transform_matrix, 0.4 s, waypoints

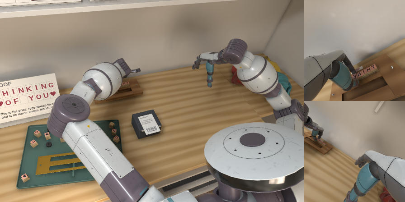R 720 -282 246, 0 0 -100, 100 0 0, 119, tips 21 -14 152, 30 130 154, 6 130 155. L 975 105 47, 4 1 -100, -100 -8 -4, 4, tips 21 -41 153, 24 -74 155, 9 -55 79. Base. Camera -13 418 1018, 60 -35 -72, -39 -91 12
right matrix: 0.000 1.000 0.000 0.720 1.000 0.000 -0.001 -0.282 -0.001 0.000 -1.000 0.246; gripper: 0.119; thumb: 0.021 -0.014 0.152; index: 0.030 0.130 0.154; middle: 0.006 0.130 0.155
left matrix: 0.083 -0.996 0.038 0.975 -0.997 -0.083 0.007 0.105 -0.004 -0.038 -0.999 0.047; gripper: 0.004; thumb: 0.021 -0.041 0.153; index: 0.024 -0.074 0.155; middle: 0.009 -0.055 0.079
base: 0.000 0.000 0.000

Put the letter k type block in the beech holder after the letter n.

right matrix: 0.000 1.000 -0.001 0.720 1.000 0.000 0.000 -0.282 0.000 -0.001 -1.000 0.245
left matrix: 0.081 -0.996 0.034 0.976 -0.997 -0.081 0.007 0.105 -0.004 -0.035 -0.999 0.047; gripper: 0.005; thumb: 0.021 -0.040 0.153; index: 0.024 -0.076 0.155
